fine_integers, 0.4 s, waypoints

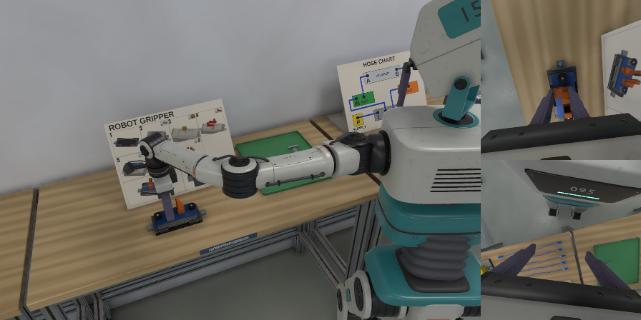R 290 -24 320, 0 0 -100, 0 100 0, 128. L 111 775 55, 1 1 -100, 93 38 1, 35. Base. Camera -736 478 868, 81 5 -59, 3 -100 -5
28995,-2447,31988,5,31412,59,12800,11090,77469,5548,17505,26051,160,3534,0,0,0

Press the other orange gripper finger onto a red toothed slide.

29031,-2190,32045,4,31417,7,12800,11100,77619,5631,17534,26031,54,2643,-2,6,4
